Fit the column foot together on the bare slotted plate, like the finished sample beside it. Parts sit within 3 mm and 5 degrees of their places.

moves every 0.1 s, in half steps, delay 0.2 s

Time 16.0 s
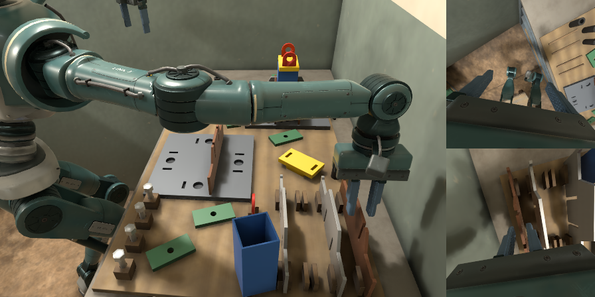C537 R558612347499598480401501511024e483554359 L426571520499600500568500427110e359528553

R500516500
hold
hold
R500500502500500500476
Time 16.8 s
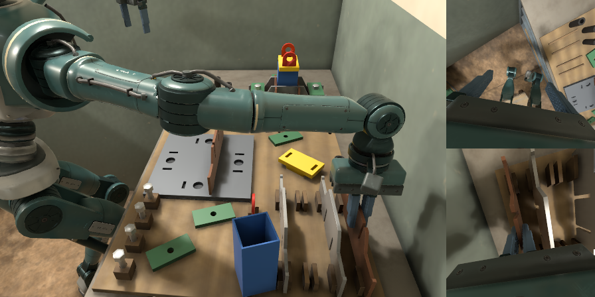C537 R558619347499598480401501511006e484556359 L426571520499600500568500427110e359528553

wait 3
R500484500
R500462500
R497426505
R491396514e491470488
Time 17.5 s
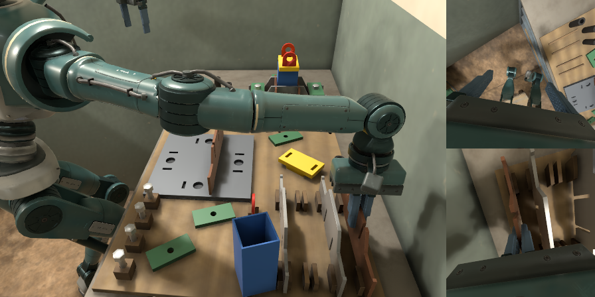C537 R558618347499598480401501511006e484556359 L426571520499600500568500427110e359528553

R472382541500500500500e480472474
R449390568
R430422593
R416456604
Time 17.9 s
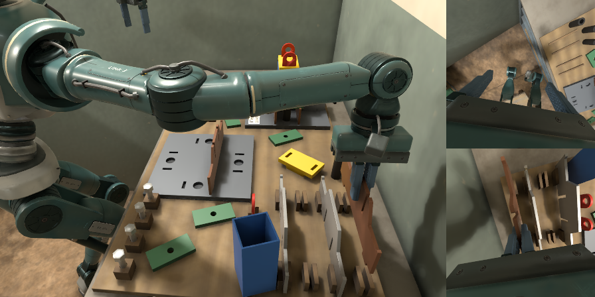C537 R554597353499598481401501511006e480551353 L426571520499600500568501427110e359528553

R406482606
R399492601
R394496596
R392498590
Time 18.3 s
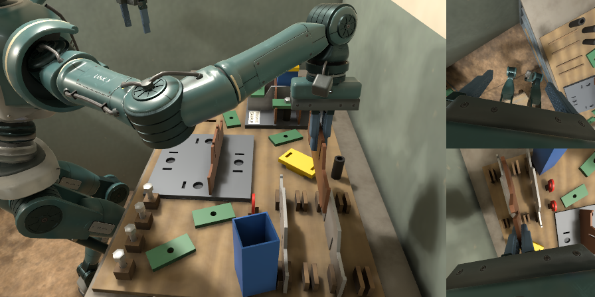C537 R537589374499598481401502512006e474553346 L426571520499600500568501427110e359528553

R387498585
R384498580
R379498575
R376498569
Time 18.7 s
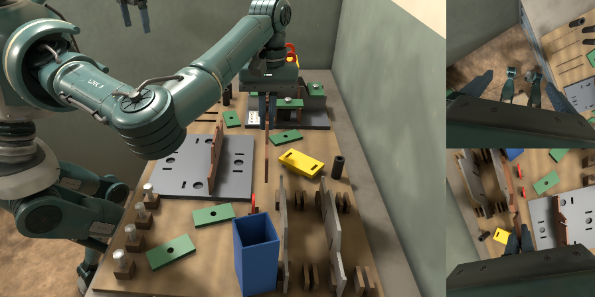C537 R514589393499598482401501512006e472554344 L426571520499600500568501427110e359528553

R370500562
R372508554
R392536541
R418566530
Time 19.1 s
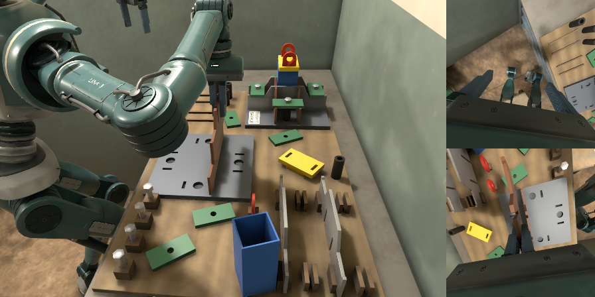C537 R487590408499598482401501512006e474553346 L426571520499600500568500427110e359528553

R454586516
R481590508
R495570503
R496542501
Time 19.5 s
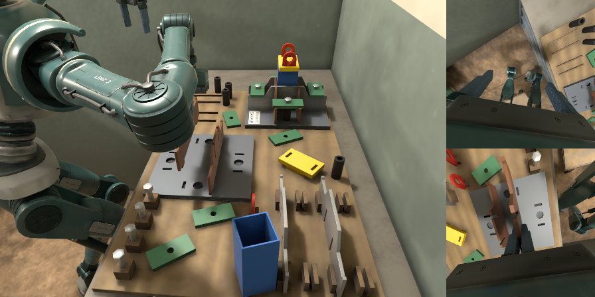C537 R474605413499598482401501511006e475554348 L426571520499600500568500427110e359528553

R496518501
R498504500
hold
R500498500
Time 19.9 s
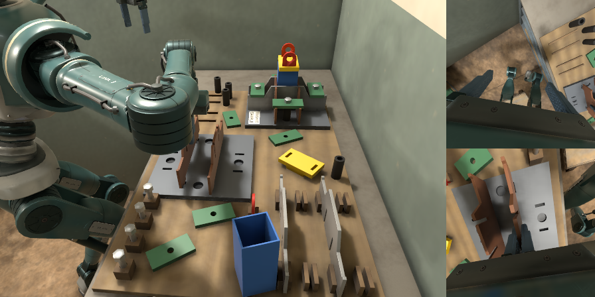C537 R473614413498598482401500511006e475555348 L426571520499600500568500427110e359528553

hold
hold
hold
hold
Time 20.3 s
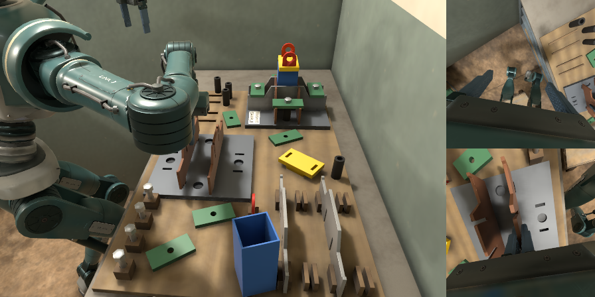C537 R473614413498598482401500511006e475555348 L426571520499600500568500427110e359528553

R500498500
R500504500
R498510500
R498510502
R500506502
R500504502
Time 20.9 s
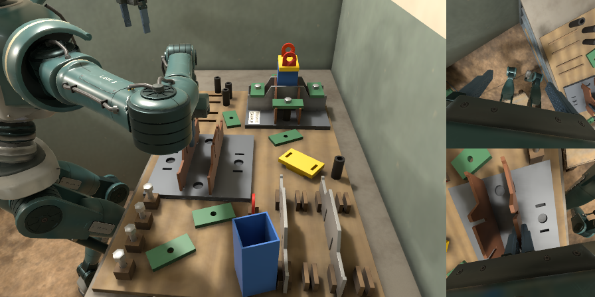C537 R473616413498598482401500511006e476555348 L426571520499600500568500427110e359528553

R500502500
hold
hold
R500496500
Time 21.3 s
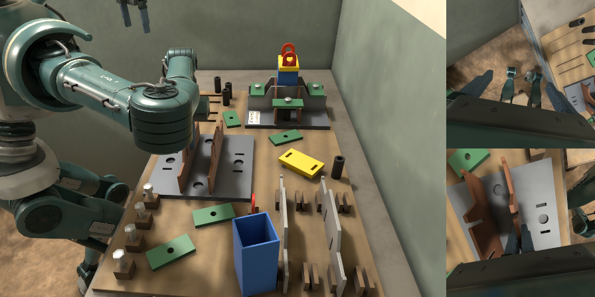C537 R473618413498598482401500511006e476555348 L426571520499600500568500427110e359528553

hold
hold
hold
R500500500500500500514
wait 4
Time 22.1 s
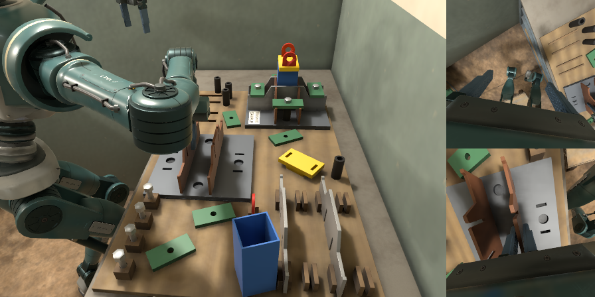C537 R473618413498598482401500511020e476555348 L426571520499600500568500427110e359528553

hold
hold
hold
hold
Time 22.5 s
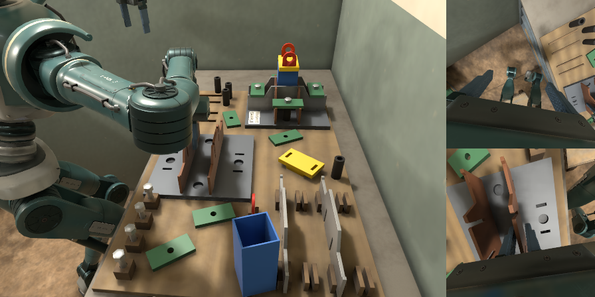C537 R473618413498598482401500511020e476556348 L426571520499600500568500427110e359528553

R500484500
R500464500
R505436495
R513420485500500500504
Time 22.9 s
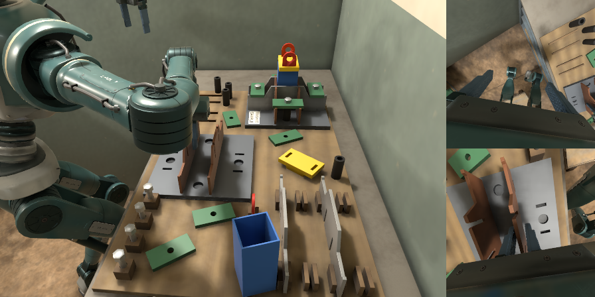C537 R473617413498598482401500511020e476555348 L426571520499600500568500427110e359528553

R539440463502500500500
R569470440504500499500
R592490421506500501500
R602498411506500501500e439516456
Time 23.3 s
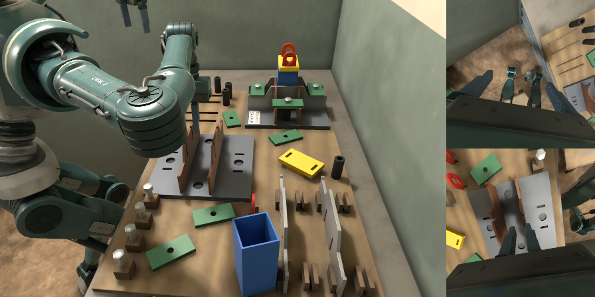C537 R479602408498599484401500511020e469555341 L426571520499600500568500427110e359528553

R605500406506500499500
R607500408505500497500
R607500408505500497500
R607502408506500499500
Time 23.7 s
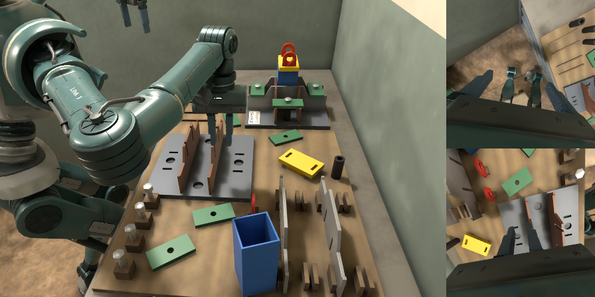C537 R498601391498599488401499512024e460557335 L426571520499600500568500427110e359528553

R609502407508500498500e510504508
R610500409507498496500
R610500409507498496500
R606500412505500497500
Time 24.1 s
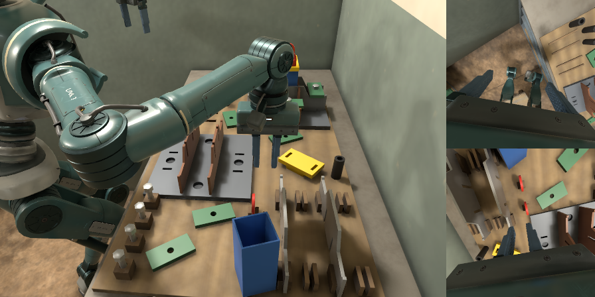C537 R523602368499600494401500512024e460557335 L426571520499600500568500427110e359528553

R589502428503500497500
R568502447503500497500
R540500469
R518502488
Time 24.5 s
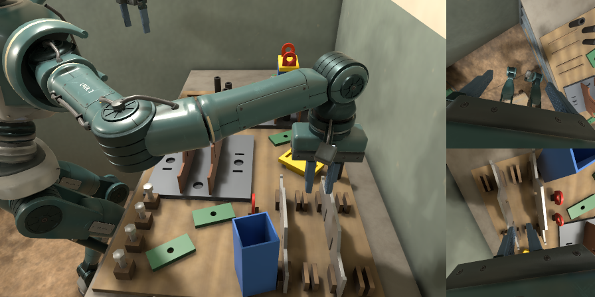C537 R543602351500600498401500511024e470555343 L426571520499600500568500427110e359528553

R506512499
R502520502
R500516502
hold
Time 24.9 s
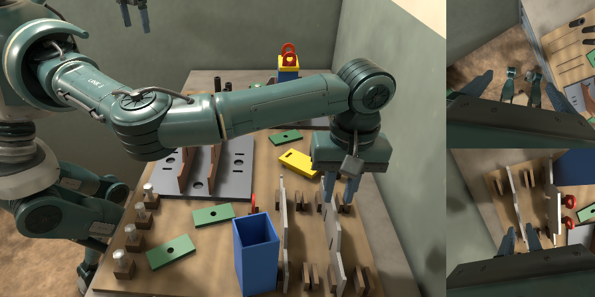C537 R546603348500600498401501511024e472555344 L426571520499600500568500427110e359528553

hold
hold
R500514500
R500528502
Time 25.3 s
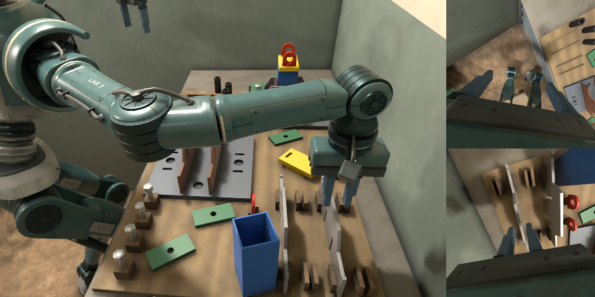C537 R546605348501600498401501511024e471555344 L426571520499600500568500427110e359528553

R500548502
R500560502500500498500
R500552500
R500534500
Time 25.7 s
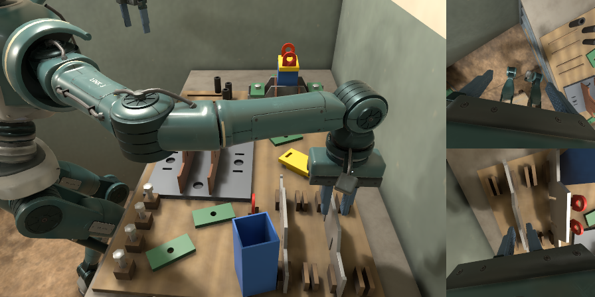C537 R547612348501600498401501511024e471555344 L426571520499600500568500427110e359528553

R500516500
R500506500
hold
R500500500500500500476
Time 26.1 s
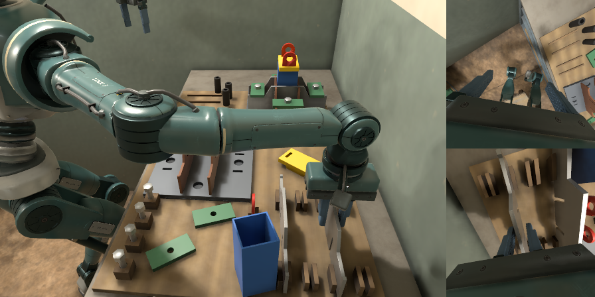C537 R546619348501600498401502511024e471555344 L426571520499600500568500427110e359528553

hold
R502500500
hold
hold
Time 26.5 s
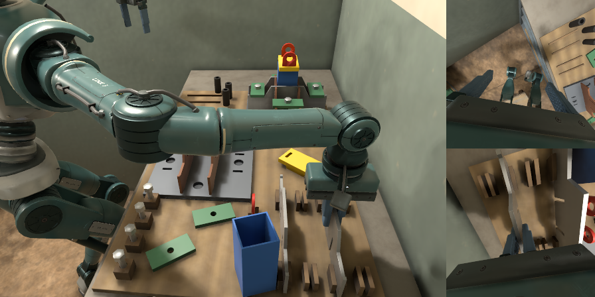C537 R546619348501600498401502511006e471555344 L426571520499600500568500427110e359528553

R500502500
hold
hold
R500484500
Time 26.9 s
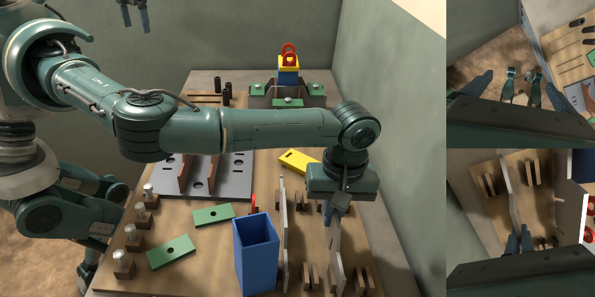C537 R546619348501600498401502511006e471555344 L426571520499600500568500427110e359528553

R500462500
R498424502500498500500
R492392510500496500500
R475382528502484500500
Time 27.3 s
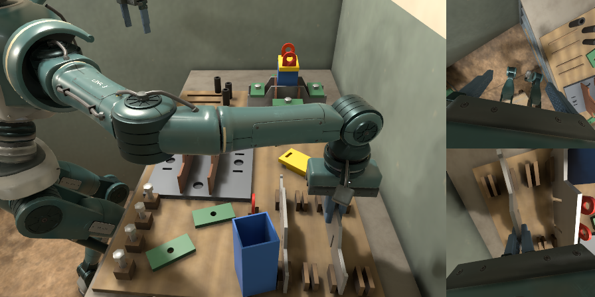C537 R547614348501600498401501511006e471555343 L426571520499600500568501427110e359528553

R455390548502470500500
R433420571500454500500e475510477 Le502500500
R419450589500444500500
R412478596500440502500
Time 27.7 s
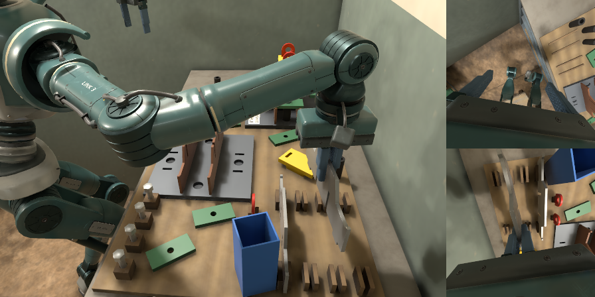C537 R538590358501600498400501490006e467555340 L426571520499600500568501427110e359528553

R410490597500438502500
R411496599500438502500
R411496601500438502500
R411498601500438502500
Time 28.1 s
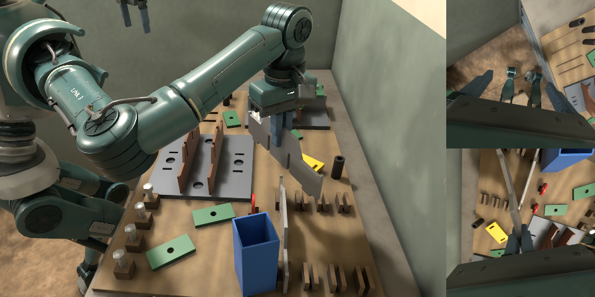C537 R520588379501600499415500448006e462557336 L426571520499600500568501427110e359528553

R409496599500438502500e513500512
R409496599500438502500e525500519
R411496599500438502500
R414496596500440502500
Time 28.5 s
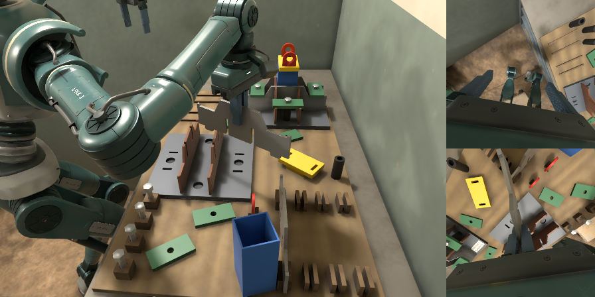C537 R501588400501600499446500416006e465556338 L426571520499600500568501427110e359528553

R419496589500444502500
R437498569502456502500
R459500546502472502500
R480504523500486502500
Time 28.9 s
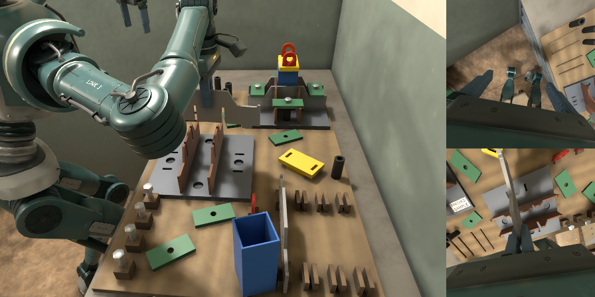C537 R485588418501600500482500402006e474553346 L426571520499600500568500427110e359528553

R494512509
R498522502
R498526500
R498518500
